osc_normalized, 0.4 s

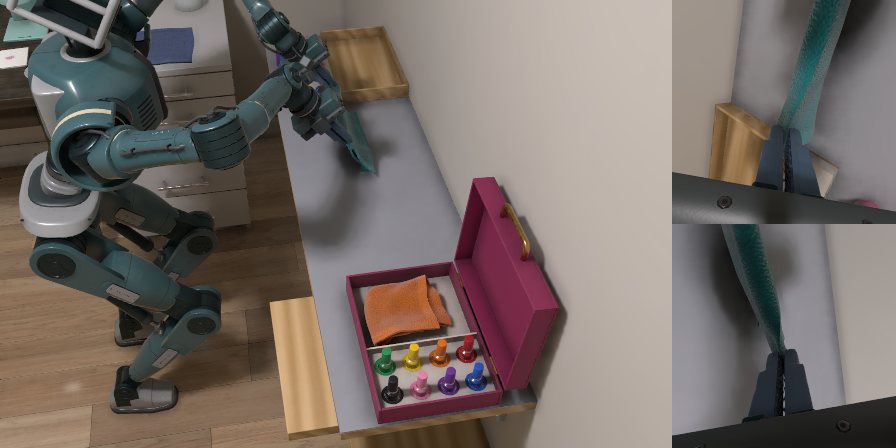R 551 -125 911, 62 0 -78, 78 0 62, 4. L 554 100 910, 61 1 -79, -79 -1 -61, 4. Base. Camera 323 -1381 1910, 12 70 -70, 99 -17 -1

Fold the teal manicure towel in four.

[-0.153, -0.007, -0.105, 0.000, -0.145, 0.003, 1.00, -0.154, -0.015, -0.107, -0.005, -0.157, -0.004, 1.00, 0.000, 0.000, 0.000]
